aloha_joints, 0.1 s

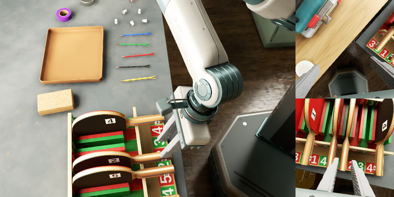R joints -44 136 47 122 95 -75 112, 562 -318 152, 24 -23 -94, -71 -71 -1, 31. L joints 108 2 -93 59 107 -98 58, 687 -47 214, 0 0 -100, 0 -100 0, 128. Torso joints 634. Camera 826 -173 846, -43 -32 -85, -60 80 0
[1.888, 0.029, -1.616, 1.025, 1.860, -1.704, 1.010, 1.00, -0.768, 2.375, 0.822, 2.121, 1.650, -1.306, 1.954, 0.25, 0.634]

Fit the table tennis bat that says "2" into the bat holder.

[1.888, 0.029, -1.616, 1.024, 1.860, -1.704, 1.009, 1.00, -0.700, 2.407, 0.873, 2.150, 1.748, -1.357, 1.979, 0.25, 0.634]
